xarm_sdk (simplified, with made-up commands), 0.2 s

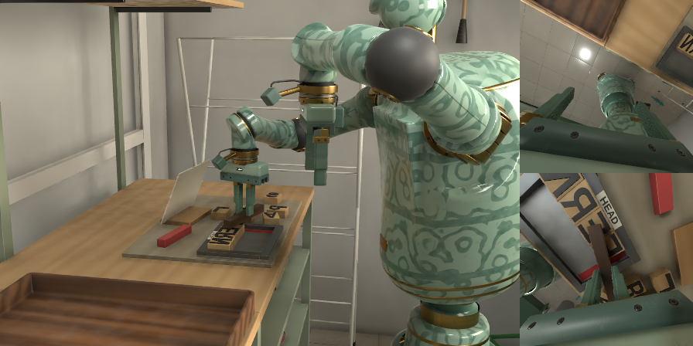R 448 -212 67, 0 -1 -100, 84 -54 1, 19. L 333 185 254, 0 0 -100, 0 -100 0, 110. Camera 485 1246 494, -5 -97 -22, -100 5 0
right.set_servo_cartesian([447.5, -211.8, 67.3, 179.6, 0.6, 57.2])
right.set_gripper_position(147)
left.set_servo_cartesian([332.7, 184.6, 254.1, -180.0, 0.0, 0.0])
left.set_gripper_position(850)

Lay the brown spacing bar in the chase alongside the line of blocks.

right.set_servo_cartesian([444.3, -165.5, 68.8, 179.6, 0.6, 66.7])
right.set_gripper_position(101)
left.set_servo_cartesian([332.5, 184.7, 253.8, -180.0, 0.0, 0.0])
